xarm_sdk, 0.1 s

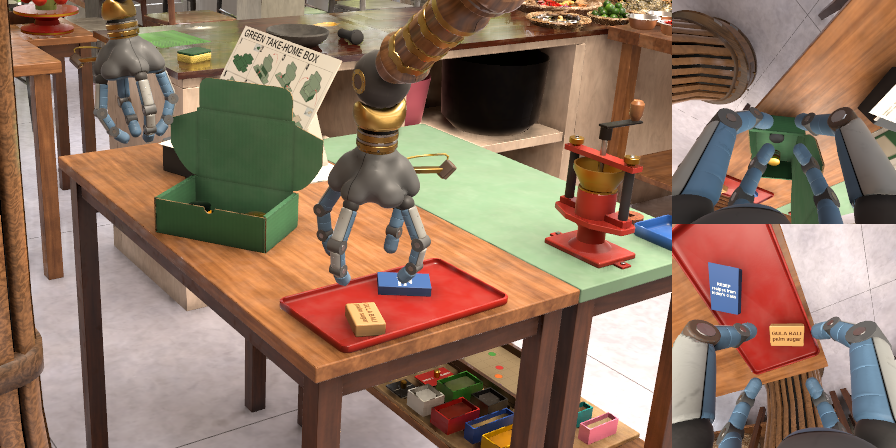R 427 -328 120, 4 6 -100, -99 -15 -5, 108, tips 0 -64 179, 64 0 179, 0 64 179, -65 0 179. L 476 300 167, 6 -16 -98, 29 95 -14, 50, tips 0 35 179, 35 0 179, 0 -35 179, -34 0 179. Base. Camera -630 -1226 724, 69 63 -37, 69 -73 4
right.set_servo_cartesian([427.5, -328.4, 120.5, -176.9, 3.3, -81.4])
right.set_gripper_position(472)
right.move_thumb(0.0, -64.3, 179.2)
right.move_index(64.3, 0.2, 178.8)
right.move_middle(0.1, 63.8, 179.0)
right.move_ring(-64.5, -0.4, 179.0)
left.set_servo_cartesian([475.8, 300.0, 167.0, -171.9, 5.9, 163.9])
left.set_gripper_position(217)
left.move_thumb(0.0, 35.0, 179.0)
left.move_index(34.8, 0.1, 178.7)
left.move_middle(0.1, -34.5, 178.9)
left.move_ring(-34.4, -0.3, 178.8)
base.move(0.0, 0.0, 0.0)

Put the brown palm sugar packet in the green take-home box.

right.set_servo_cartesian([429.0, -327.9, 78.8, -179.8, 0.3, -79.6])
right.set_gripper_position(427)
right.move_thumb(0.0, -58.4, 179.3)
right.move_index(59.3, 0.2, 178.8)
right.move_middle(0.1, 58.8, 179.0)
right.move_ring(-59.6, -0.4, 179.0)
left.set_servo_cartesian([476.1, 300.0, 166.7, -171.8, 5.9, 163.9])
left.set_gripper_position(218)
left.move_thumb(0.0, 34.6, 179.4)
left.move_index(34.4, 0.0, 179.4)
left.move_middle(0.0, -34.9, 179.0)
left.move_ring(-34.8, -0.3, 178.9)
